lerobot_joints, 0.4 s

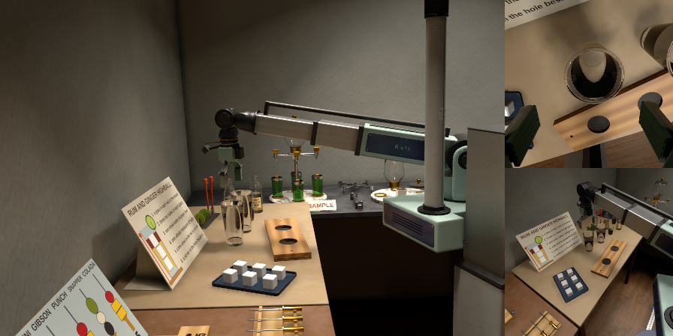R joints -59 100 121 172 0 -100 9, 427 638 221, 0 0 -100, 77 -64 0, 96. Torso joints 685. Base. Camera -1237 1023 614, 95 -26 -20, -28 -96 -6
{"j1.pos": -59.4, "j2.pos": 100.2, "j3.pos": 121.4, "j4.pos": 171.8, "j5.pos": 0.1, "j6.pos": -100.4, "j7.pos": 9.3, "grip.pos": 100, "t1.pos": 684.7, "forward.pos": 0.0, "left.pos": 0.0, "turn_left.pos": 0.0}

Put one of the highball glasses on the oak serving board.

{"j1.pos": -59.0, "j2.pos": 99.9, "j3.pos": 122.6, "j4.pos": 172.9, "j5.pos": 0.1, "j6.pos": -100.0, "j7.pos": 8.2, "grip.pos": 100, "t1.pos": 684.7, "forward.pos": -0.2, "left.pos": 0.1, "turn_left.pos": 0.0}
